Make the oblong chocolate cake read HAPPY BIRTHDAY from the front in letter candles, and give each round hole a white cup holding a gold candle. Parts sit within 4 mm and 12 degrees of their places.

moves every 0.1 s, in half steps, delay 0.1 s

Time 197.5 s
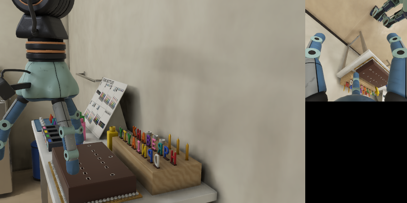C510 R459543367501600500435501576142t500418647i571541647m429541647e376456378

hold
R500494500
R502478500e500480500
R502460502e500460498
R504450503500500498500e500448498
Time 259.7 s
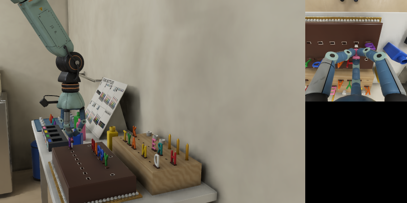C510 R429575503500600500507500600005t500489646i510505646m491505646e390445464

hold
R500502500
R500514500500498500500
R498524500
R500522502500498498500
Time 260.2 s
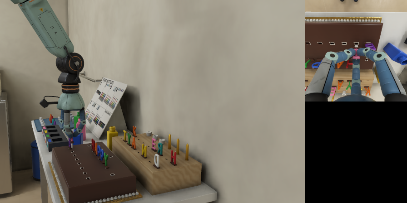C510 R429576503500600500506500600005t500489646i510505646m491505646e391446465

R504514503
R502510500
R500510498
hold
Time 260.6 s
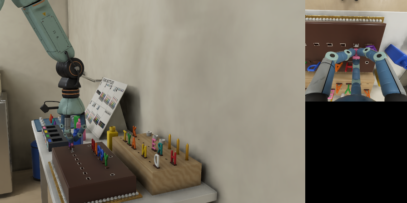C510 R429580503501600500505500600005t500489646i510505646m491505646e393447467

hold
hold
R500510500
R500520500
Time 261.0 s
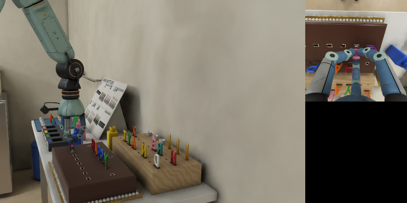C510 R429581503501600500505500600005t500489646i510505646m491505646e393447468

R500522500
R500514500i496498498m503498498
R500508500t500501499i499499499m501499499
Rt500499500i501501500m499501500
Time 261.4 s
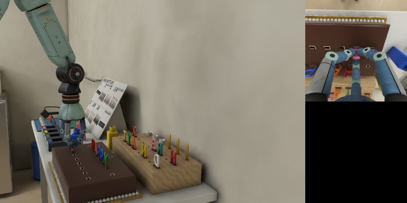C510 R429584503501600500505500600005t500489646i510505646m491505646e395449470

Rt500496500i503502500m497502500
Rt500495500i504503500m495503500
Rt500491500i508505500m492505500
Ri506504501m493504501
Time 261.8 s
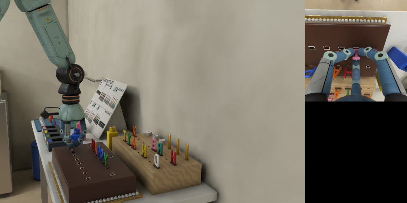C510 R429585503501600500505500600011t500486646i512507646m489506646e396449470

hold
R500498500
R500486500i501500500
R500472500
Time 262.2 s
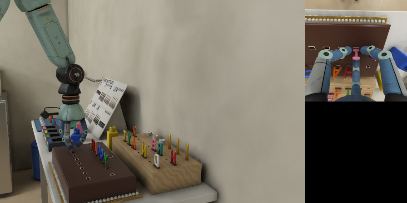C510 R429585503501600500505500600025t500479646i518511647m482510647e396449470

R500454500
R506442501
R537452495
R572470491
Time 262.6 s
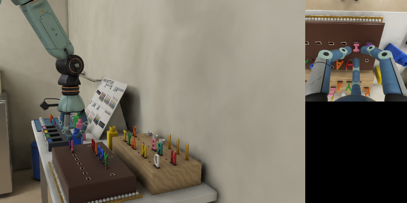C510 R430575503501600500506500600026t500479646i518510646m482510647e390446465

R596482489
R605488486
R607492486
R607494486500502500500
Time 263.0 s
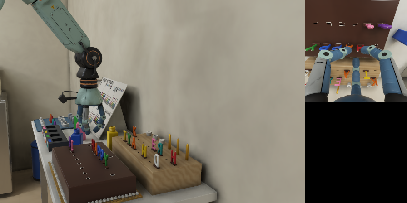C510 R449570501500600500505500600026t500479646i518510646m482510647e397448464

R605496486
R607496486
R607498486
R605500486
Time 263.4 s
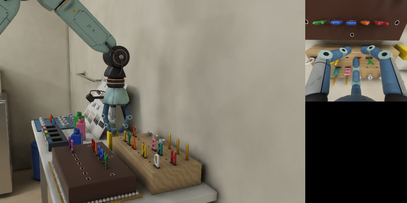C510 R472569497499600500506500600026t500479646i518510646m482510647e410455465

R605502486
R601506487
R590510488
R574512490
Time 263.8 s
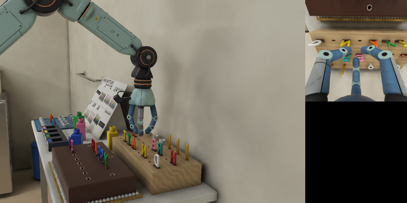C510 R495569494499600500506500600026t500479646i518510646m482510647e424467466

R549514492
R529516496
R512510500
hold
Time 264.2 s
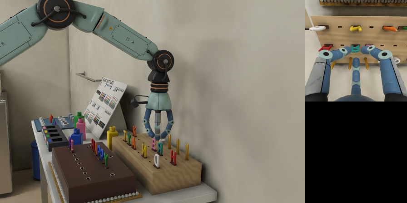C510 R507572492500600500506500600026t500479646i518510646m482510647e431476466

hold
hold
R500512500
R500524500
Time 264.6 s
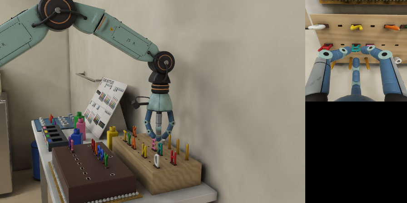C510 R507573492500600500506500600026t500479646i518510646m482510647e432476466

R500530500
R500530500t500505500i495497500m505497500
R500524500t500503500i498499499m502499499
R500514500t500504499i494497498m506496498
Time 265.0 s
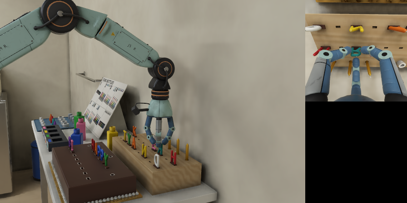C510 R507579492500600500506500600025t500480646i518510646m483510647e433478466

R498508500t500504500i496498500m505497500
Ri497499501m503498501
Rt500503501i498499501m503499501
Rt500504500i497498500m503498500
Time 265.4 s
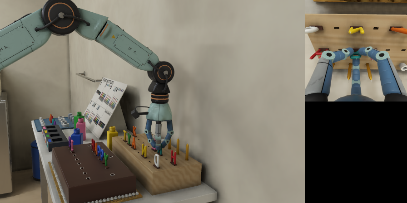C510 R507581492500600500506500600013t500485646i513508646m488507647e434479467

Rt500502500i498499500m501500499
R500498500t500502498i496498498m505497497
R500494500t500502498i495498497m506496496
R500488500t500503498i494497497m507496497
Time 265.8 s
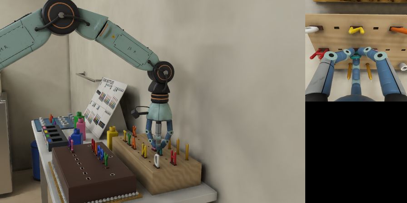C510 R507581492500600500506500600010t500487646i511506647m489507647e434479467

R500476500i496498498
R500466500
R502454500i496500499
R498444502500506500500
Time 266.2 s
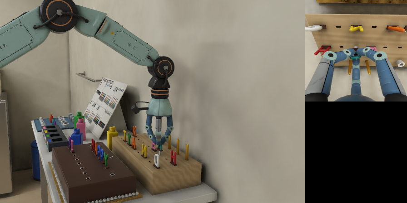C510 R507576492500600500506500600007t500488645i510504645m490506646e432477466

R482440502500526500500
R460440501500550502500m506496497
R433450501500576502500
R415466503500596502500
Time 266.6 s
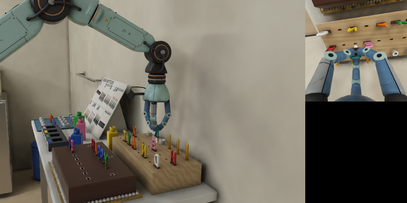C510 R503563493500600500526500596007t500488645i510505646m490506646e426469465

R405478501498604502500
R401488501498606502500
R401496501498606502500
R401500503498608502500
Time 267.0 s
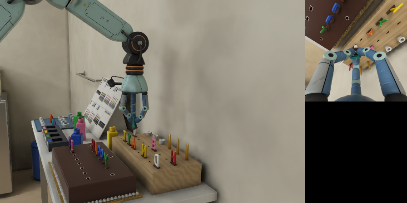C510 R483558493500600500585500553007t500488645i510505646m490506646e412456462

R403506503498606502500
R403510503498606502500
R403516501498608502500
R405522501498608500500
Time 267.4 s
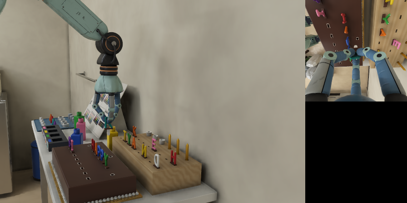C510 R461559494500600499597500475007t500488645i510505646m490506646e398448460

R411530502498606500500
R417536501498606502500t500502500i496501499m506495497
R435542501498608502500
R456544500498602500500
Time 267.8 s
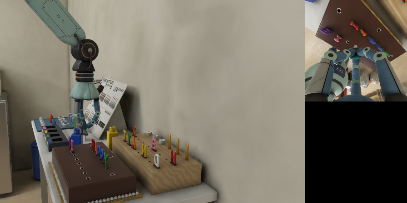C510 R441565494499600499548500412007t500488645i510505646m490506647e390444458

R476538499500576500500t500503499i496498498m506497497
R490526501500544500500
R496514499500520500500
Rt500502499i497500498
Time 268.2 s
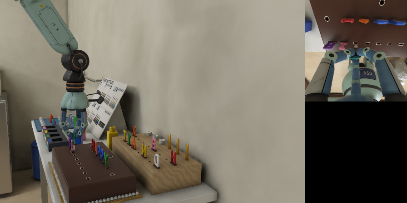C510 R435573494498600499493499400007t500488646i510504646m489506647e391445461

Rm505497497
Ri497501499
R502502500500500500500
R504512501502504500500
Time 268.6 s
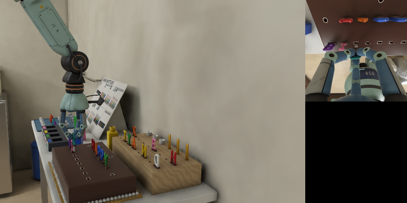C510 R435574494498600499491499400007t500488646i510504645m490506647e391445461

R504520501504508503500
R500518500502506502500
R498512500
R498510500
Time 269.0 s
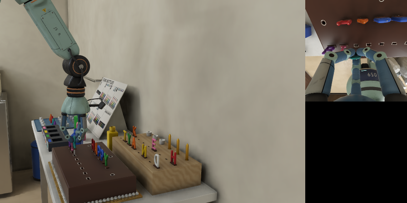C510 R435577494497600501487501401007t500488646i510504645m489506647e394446462

R500510500
hold
R500502500
hold
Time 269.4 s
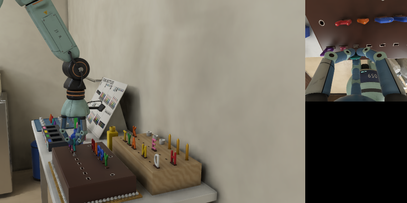C510 R435579494497600501487500401007t500488646i510504645m489506647e395447463

hold
R500510500
R500520500
R500522500
R500516500t500501499i497501499m504497498
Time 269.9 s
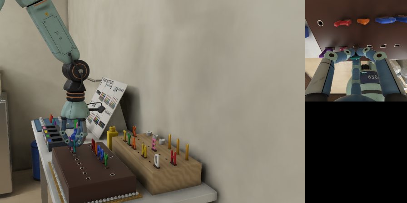C510 R435581494497600501487501401007t500488646i510504645m489506647e396448464

R500508500t500501500i499500500m501499500
Rt500499500i501501500m499501500
Rt500497500i503502500m497502500
Rt500494500i505503500m496503500
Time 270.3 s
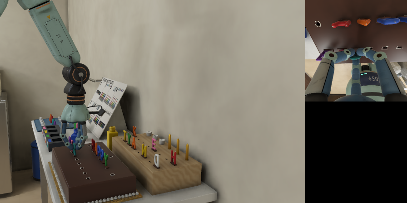C510 R435583494497600501487501401008t500488646i510505646m489506647e398449465

Rt500491501i508505501m493505500
Rt500494501i506504501m494504500
Ri504503501m496502500
R500498500t500499500
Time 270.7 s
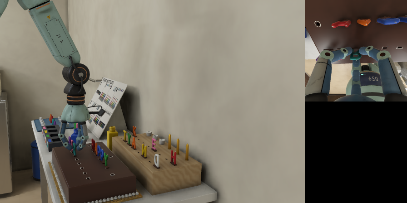C510 R435584494497600501487501401023t500480647i516509646m483510647e398449465

R500486500
R500472500
R500454500
R504442503500496500500
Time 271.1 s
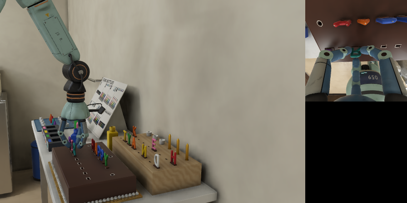C510 R435580494498600501487501401026t500479647i518510646m481511647e396447464

R516452514500476500500
R532472529502450500500
R543486538502424500500
R549490543502402498500
